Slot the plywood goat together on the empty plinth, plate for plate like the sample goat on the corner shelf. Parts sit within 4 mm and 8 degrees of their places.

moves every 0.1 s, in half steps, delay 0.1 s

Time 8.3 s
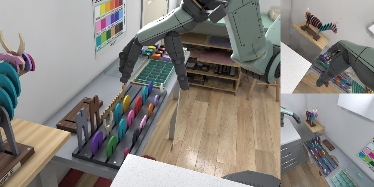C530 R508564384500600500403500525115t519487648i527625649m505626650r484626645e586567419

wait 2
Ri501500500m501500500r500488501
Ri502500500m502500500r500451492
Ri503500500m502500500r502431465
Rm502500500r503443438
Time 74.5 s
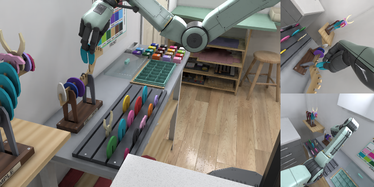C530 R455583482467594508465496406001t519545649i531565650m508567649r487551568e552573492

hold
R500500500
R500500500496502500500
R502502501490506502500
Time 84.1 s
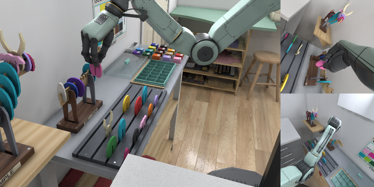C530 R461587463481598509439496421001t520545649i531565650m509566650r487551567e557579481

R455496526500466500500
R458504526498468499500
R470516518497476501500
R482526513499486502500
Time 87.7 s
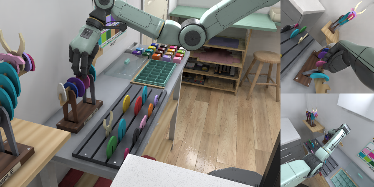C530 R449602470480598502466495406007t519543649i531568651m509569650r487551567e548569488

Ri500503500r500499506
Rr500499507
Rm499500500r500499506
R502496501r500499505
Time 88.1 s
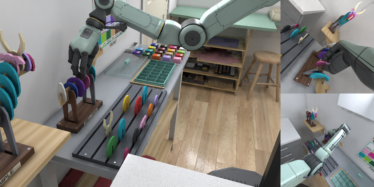C530 R449602470480598502466495406015t519539649i531573651m509573650r487550574e548569488

R506478501500504500500
R513460502500508500500
R527460505502518501500
R541470508503528499500
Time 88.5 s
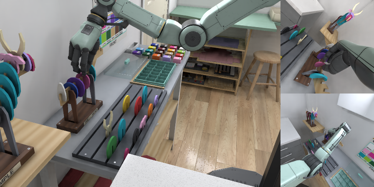C530 R450598471480598503463495407015t519539649i531573651m508573650r487549579e549570487

R552480509504534500500
R555488510504536502500
R557496511504536500500
R557500511504536500500
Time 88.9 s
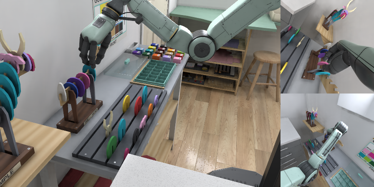C530 R459593473480597509444496417015t519539649i531573651m508573650r487549579e559581485

R557504511504536500500
R560508510504538500500
R558510510504538500500
R557514511504536500500
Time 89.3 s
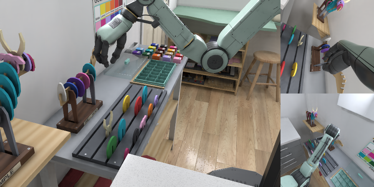C530 R472593476482597517423497436015t519539649i531573651m508573650r487549579e572590481

R554520512504536500500
R553524511504536500500
R551526510504536500500
R549530509504536500500
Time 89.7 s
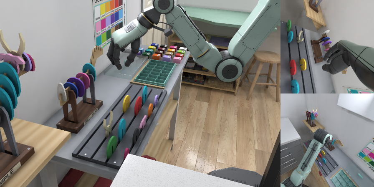C530 R485596478487596524408498460015t519539649i531573651m508573650r487549579e585597478

R546536510504538500500
R543540508504538500500
R539544507504536500500
R533548506504536500500
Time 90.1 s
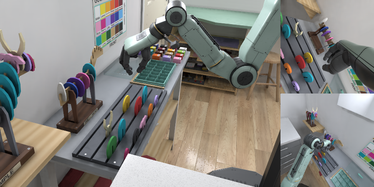C530 R496603481494596529401498488015t519539649i531573651m508573650r487549579e597601475

R526552507504536500500
R522556505504536500500
R516558504504534502500
R508558502504530502500
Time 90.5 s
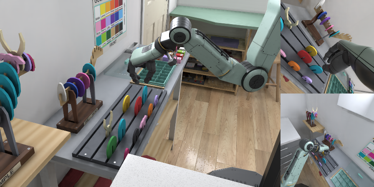C530 R504616483504595532402497520015t519539649i531573651m508573650r487549579e606603473

R504554500504518500500
R503544499503506499500
R500526500
hold
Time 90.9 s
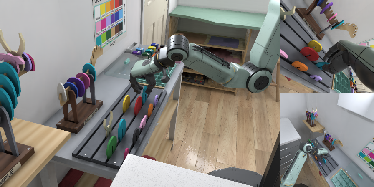C530 R505626483508594534406496535015t519539649i531573651m508573650r487549579e609604473

hold
Rt500502500i500497500m500499500
Rt500506500i500493500m500495500
Rt500506500i500493500m500495500
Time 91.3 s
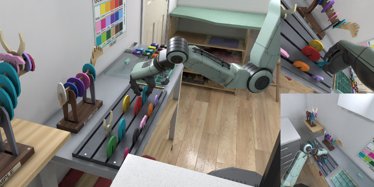C530 R505628483508594533406496535014t519539649i531572651m508573650r487549579e610604473

Rt500506499i500492499m500494499
Rt500506500m500495500
R500480500t500501500i499498499m500498500
R500456500t500505498i499497499m500499499
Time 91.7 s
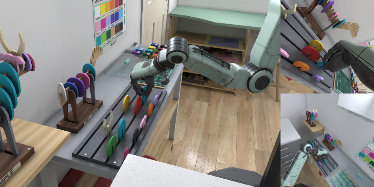C530 R505628483508594533406496535003t519544650i532565651m508567651r487549579e610604473

R498436499500490500500t501509496i499495498m500498497r500500497
R496426500500476500500t501512496i499494498m500496498r500500496
R492430503500468500500m500495498
R490438502500466500500r500500497
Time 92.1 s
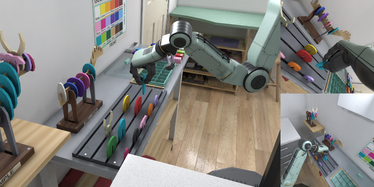C530 R504613483503594534403495523002t519545649i531564650m508567650r487549576e606604473

R484442501500464500500r500500497
R477444502498462499500r500500497
R474446502498464499500t502510497r500501497
R471448503500464500500
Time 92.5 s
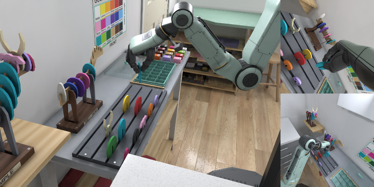C530 R500600483494594533400496494001t519545649i531565650m509567650r487549573e600602474

R469450504500464500500r500501497
R467452503500464500500
R462454503498464499500r500501497
R460456504498462499500
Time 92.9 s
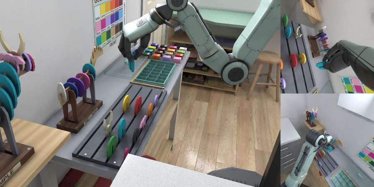C530 R492589483485594531406496466001t519545649i531565650m508567650r487550569e588598477

R457458505500462500500
R455460504499464502500
R455462504497464501500
R453464505498464499500
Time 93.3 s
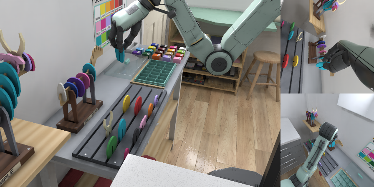C530 R482580484476594525420496441001t519545649i531565650m508567650r487551568e575592483

R450468506498464499500
R448470505497464501500
R446474504499462502500
R445478503500462500500
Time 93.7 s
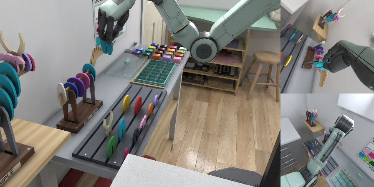C530 R472574485472594518437496422001t519545649i531565650m508567650r487551568e561582490

R443490507500464500500
R443504507499466502500
R460524504499478502500
R484540501499492502500
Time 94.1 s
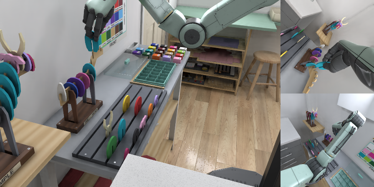C530 R458572486468594508464496407001t519545649i531565650m508567650r487551568e550570495

R498532499
hold
R500502500
R500502500500500500500
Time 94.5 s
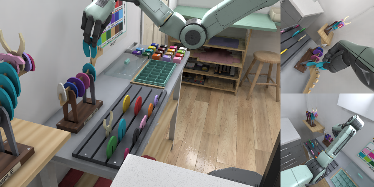C530 R457577486467594507465495406001t519545649i531565650m508567650r487551568e551571495

hold
hold
R500500500496506503500
R502504501494510504500
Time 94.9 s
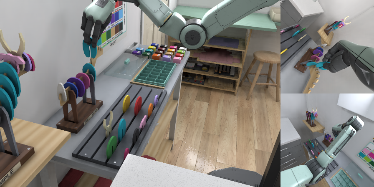C530 R457578485467594507465495407001t519545649i531565650m508567650r487551568e551571495

R502516501
R500524500499502502500
R500530500
R500528500
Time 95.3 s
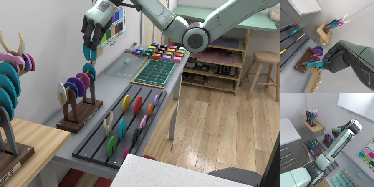C530 R457582486466594506461492408001t519545649i531565650m508567650r487551568e554574494

R500526500
R500526500
R500516500
hold
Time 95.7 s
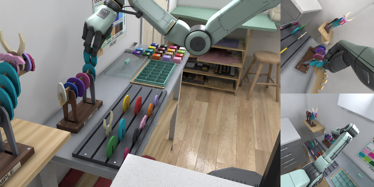C530 R457588486466594506461492408001t519545649i531565650m508567650r487551568e556577494

hold
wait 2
R500510500
R500522500
R500528500
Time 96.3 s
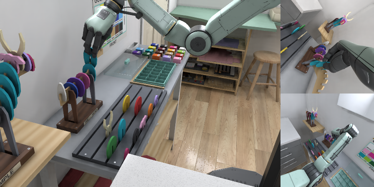C530 R457588486466594506461492408001t519545649i531565650m508567650r487551568e557577494

R500528500
R503526499
R503522499
R500512500
